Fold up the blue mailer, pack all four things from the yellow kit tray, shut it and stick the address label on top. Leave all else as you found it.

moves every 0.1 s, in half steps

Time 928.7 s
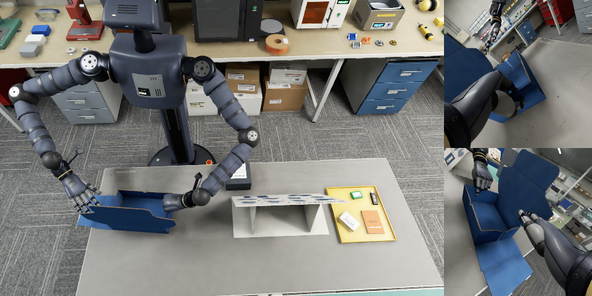C556 R357766367526595486559473424029t556604574i527644596m504653602r482645597l460623585e289697452 L440781363474597502596526493000t516463622i516446625m507455563r490458556l478458551e526721413

R450482510515538511500e486474535
R447494507519544509500
R446506506519550509500
R448520502519552507500
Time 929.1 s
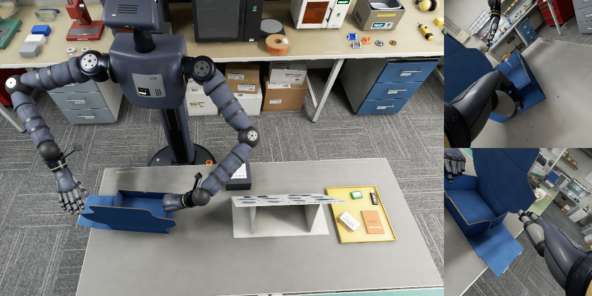C556 R346764371516598492534487407029t556604574i527644596m504653602r482645597l460623585e286693459 L440781363474597502596526493000t516463622i516446625m507455563r490458556l478458551e526721413

R453534499521554505500
R456542499522554504500
R463538498520548504500
R479522498511528503500
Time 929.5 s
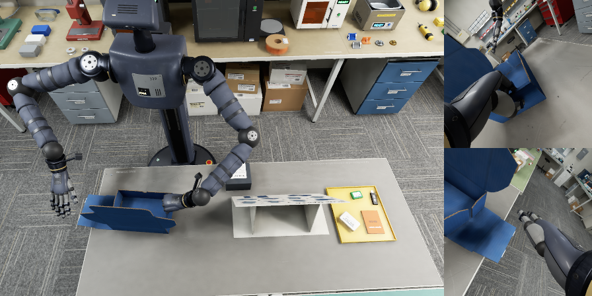C556 R336771372512599501496502400029t556604574i527644596m504653602r482645597l460623585e287696457 L440781363474597502596526493000t516463622i516446625m507455563r490458556l478458551e526721413

R492510497
hold
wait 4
R497504497
hold
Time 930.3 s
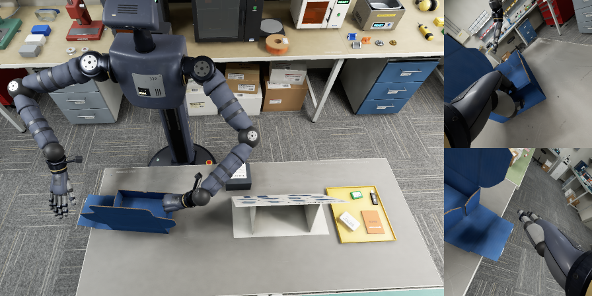C556 R335772372511599502493503400029t556604574i527644596m504653602r482645597l460623585e287697457 L440781363474597502596526493000t516463622i516446625m507455563r490458556l478458551e526721413

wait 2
Ri500499501
Rt514488507i497494508m499489510r500496504
Rt523462524i493486514m499443524r501469520l501488510
Rt509432541i490472522m500403502r505419515l508452519
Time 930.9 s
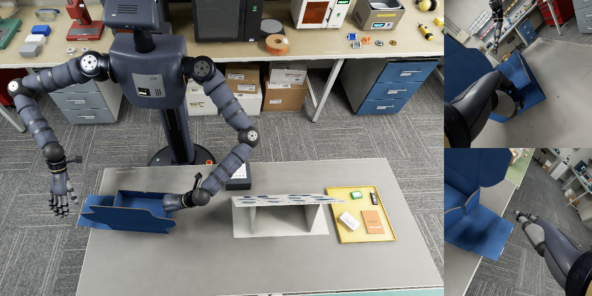C556 R335772372511599502493503400029t569593582i524638603m504636615r483637605l460620587e287697457 L440781363474597502596526493000t516463622i516446625m507455563r490458556l478458551e526721413

Rt471412544i491471519m502408467r507403475l517422496
Rt441418527i495478511m503447450r506429452l516431466
Rt452449510i498488505r503474457l518467457
Rt470474498l508495477
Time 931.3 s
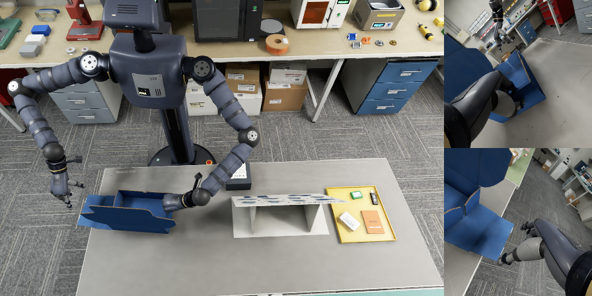C556 R335772372511599502493503400063t527497626i515607623m506544578r490540574l478539568e287697457 L440781363474597502596526493000t516463622i516446625m507455563r490458556l478458551e526721413

Rr500499494l502500493
Rt494496498m500500499r500500496l500500497
Rt497498499r500500498l500500498
Rr500500498l500500499
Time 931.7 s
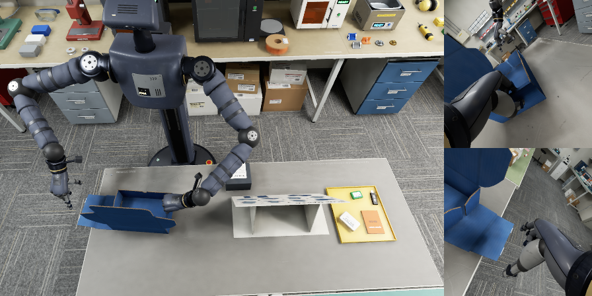C556 R335772372511599502493503400071t516489623i515605624m506544575r490540567l479539560e287697457 L440781363474597502596526493000t516463622i516446625m507455563r490458556l478458551e526721413

Rr500501499
hold
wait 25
R497516494t500511502i500489502
R496532493t500518502i500482502
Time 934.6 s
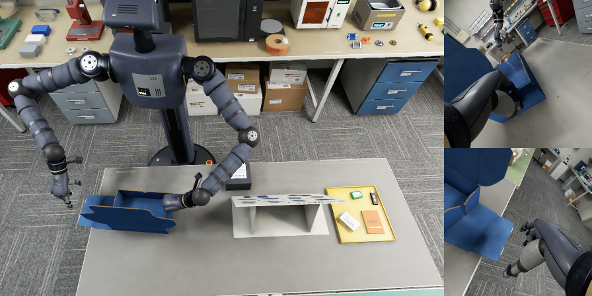C556 R335773372511599502493503400069t515489623i515603624m506544575r490540566l479539560e287697457 L440781363474597502596526493000t516463622i516446625m507455563r490458556l478458551e526721413

R496538493503500500500t500516501i500484501
R495538494t500511500i500488500
R497536494t500511500i500489500
R496534496t500503500i500497500
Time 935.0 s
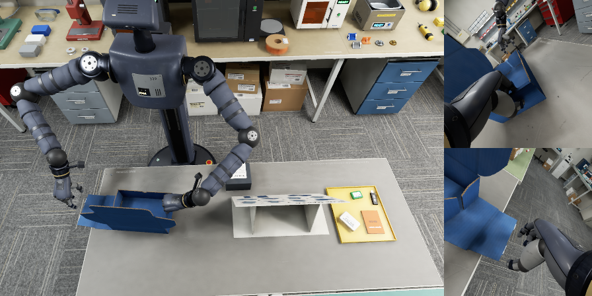C556 R335781371511599503493504400038t515510625i515582626m506544575r490540566l479539560e289700455 L440781363474597502596526493000t516463622i516446625m507455563r490458556l478458551e526721413

R497530494t501511500i501493500m500500499r500500499l500500499
R499526496t500502500i500497500r500499500
R500526497t500503500i500495500r500499500
R500526497t500503500i500497500r500500501
